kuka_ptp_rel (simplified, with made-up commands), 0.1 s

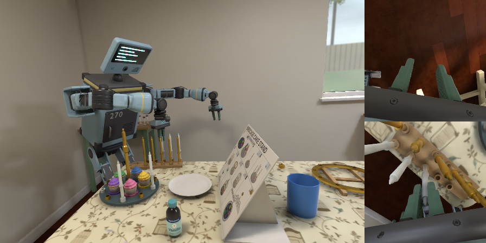R joints 117 12 -101 94 -86 79 85, 457 6 158, -1 0 -100, -5 -100 0, 10. L joints 106 79 -89 62 88 -77 -107, 448 708 152, 8 9 -99, 100 -1 8, 40. Torso joints 432. Base. Camera 1247 -778 470, -61 77 -19, 79 61 -6

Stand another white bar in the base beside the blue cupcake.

R: PTP_REL {A1 0.98, A2 0.13, A3 0.79, A4 0.39, A5 0.95, A6 0.91, A7 0.16}
R: GRIP(0.4)
